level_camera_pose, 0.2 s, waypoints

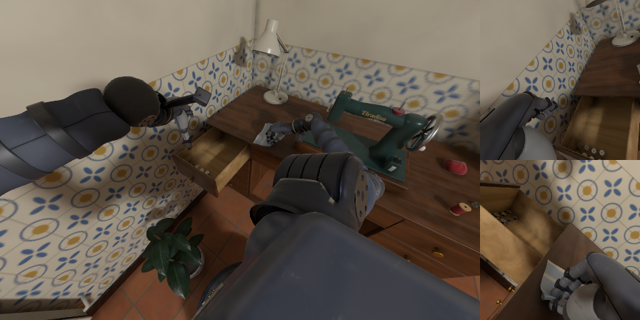R 159 567 603, -22 97 11, -86 -24 44, 0, tips 15 41 125, 20 56 126, 4 55 126, -12 49 122, -27 50 109. L -149 300 374, 8 97 21, 15 20 -97, 96, tips 15 12 123, 21 -106 124, 4 -106 125, -13 -107 122, -28 -104 102. Camera 1348, 0 76 65, 100 0 0
R540642401478597511414476544000t500500500i500500500m500500500r500500500l500500500 L463575343508597521515520403096t500500500i500500500m500500500r500500500l500500500

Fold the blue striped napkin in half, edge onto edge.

R540642401468594516417465543000t502522491i500489496m501493497l500499500
